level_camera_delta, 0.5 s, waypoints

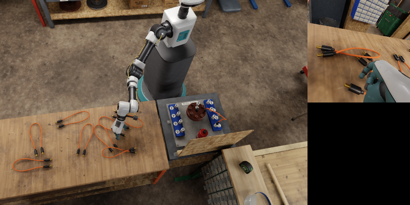R -71 1524 514, 17 98 -10, -49 -1 -87, 43, tips 15 7 121, 15 85 120, 6 43 74, -10 40 66, -21 39 60. Base. Camera 2387, 9 89 45, 100 -10 0

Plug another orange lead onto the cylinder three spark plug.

R500510500500493500487t501510486i501492488m500501500l500500500 B500500500
